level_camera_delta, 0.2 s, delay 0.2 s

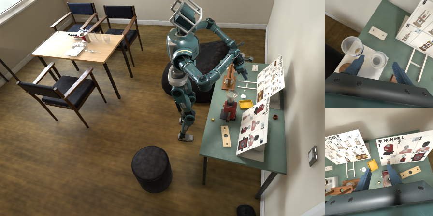R 465 1041 1114, 48 87 -13, -27 0 -96, 45. L 603 1329 1670, 52 85 -2, -4 0 -100, 80. Base. Camera 2224, -10 76 64, 99 13 0

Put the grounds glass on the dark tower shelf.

R500500500 L507524499
